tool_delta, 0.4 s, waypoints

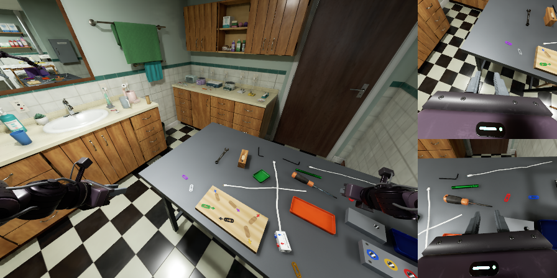R 566 504 328, 32 74 60, 88 0 -47, 33. L -330 444 308, 22 74 63, 94 0 -33, 30. Base. Camera 1475, 0 58 81, 100 0 0

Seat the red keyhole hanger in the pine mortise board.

R525572603463501540500 L500500500 B500500500
